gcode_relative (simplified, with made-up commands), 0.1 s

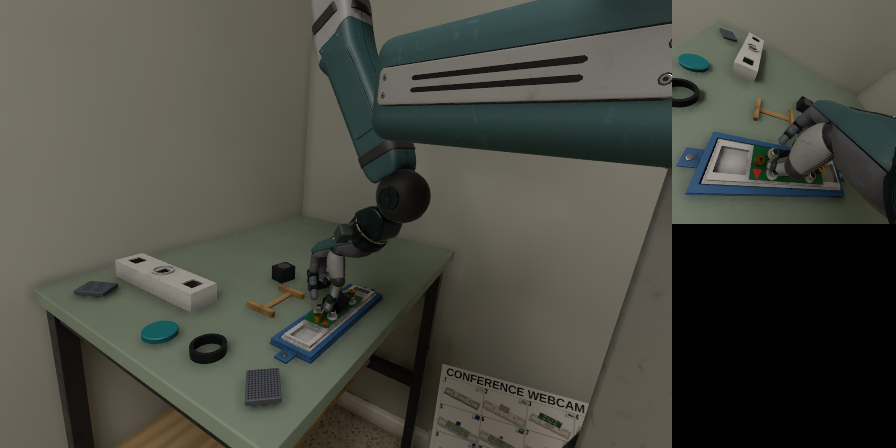R 343 95 851, 0 17 -99, 100 2 0, 16, tips 14 24 125, 15 67 125, 6 43 72. Base. Camera -107 387 1133, 79 -55 -26, -55 -83 8

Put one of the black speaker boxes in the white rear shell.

G91 G1 X0.0 Y0.1 Z1.2 A0.0 B0.0 C0.0 S12.8
M100 (middle) 0.1 -0.1 1.4
